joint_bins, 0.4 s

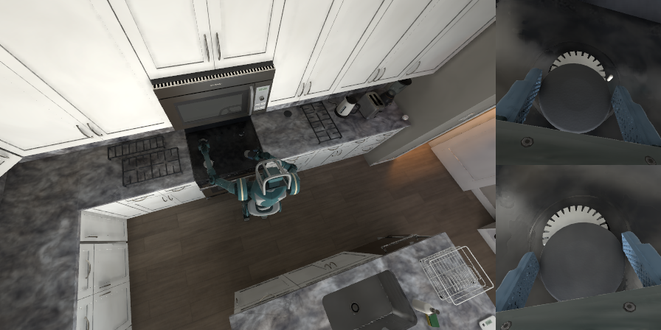R joints 42 21 -57 108 -144 64 17, 485 47 39, 48 57 -67, 76 -65 0, 89. L joints 40 43 -13 60 -138 46 -1, 665 544 39, 78 16 -60, 19 -98 -1, 75. Torso joints 436. Base. Camera -333 296 1722, 38 -10 -92, -13 -99 6

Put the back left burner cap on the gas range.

134 110 124 103 125 122 124 183 159 112 119 77 134 112 101 151 128 128 128 128
